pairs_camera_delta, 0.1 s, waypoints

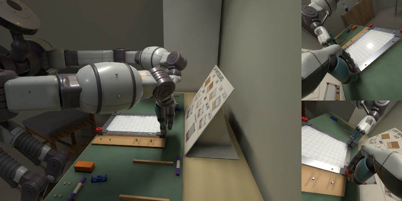R 62 110 841, 5 93 35, 37 -35 86, 22, tips 19 35 153, 33 77 154, 9 78 154. L 79 43 1024, 2 94 33, 35 -32 88, 24, tips 26 -34 154, 33 -79 155, 9 -77 154. Base. Camera 1242, -4 -94 -34

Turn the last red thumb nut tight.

R: position x=-30 y=+1 z=+0 rotation rx=+0.3 ry=+0.5 rz=+0.2 grip=-1 thumb thumb_x=+4 thumb_y=+3 thumb_z=+0 index index_x=+0 index_y=+2 index_z=+0 middle middle_x=+0 middle_y=+0 middle_z=+0 | L: position x=+25 y=-1 z=+0 rotation rx=-0.2 ry=+0.8 rz=-0.4 grip=-4 thumb thumb_x=-7 thumb_y=-5 thumb_z=-1 index index_x=+0 index_y=+0 index_z=+0 middle middle_x=+0 middle_y=-2 middle_z=+1 | base forward=+0 left=+0 turn_left=+0.0
